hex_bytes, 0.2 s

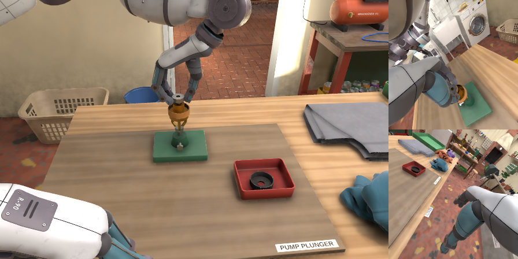R -135 365 196, 0 100 0, 100 0 3, 119, tips 21 -14 152, 30 130 154, 6 130 155. L -41 394 699, 0 100 -1, 100 0 -1, 24, tips 22 -36 153, 34 -80 154, 9 -81 154. Camera 581, 0 58 81, 100 0 0

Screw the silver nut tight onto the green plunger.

8018018008008007FF000800800800800800800800800800802800800803809863C937FF8218078007EE8068007EC807
